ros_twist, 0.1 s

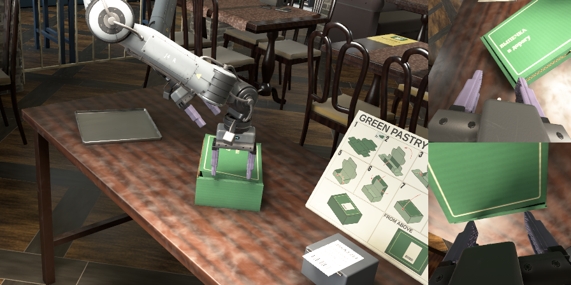R 429 -144 897, 0 0 -100, 100 5 0, 80. L 333 127 928, 71 -18 -68, -55 -74 -38, 57. Base. Camera 460 -1358 1545, -6 90 -43, 99 11 9

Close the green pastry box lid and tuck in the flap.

right_twist: {linear: {x: 0.005, y: -0.002, z: -0.072}, angular: {x: 0.00, y: 0.00, z: 0.00}}
right_gripper: {position: 0.080}
left_twist: {linear: {x: 0.012, y: -0.136, z: -0.012}, angular: {x: 0.72, y: 0.43, z: -0.66}}
left_gripper: {position: 0.063}
cmd_vel: {linear: {x: 0.000, y: 0.000}, angular: {z: 0.00}}
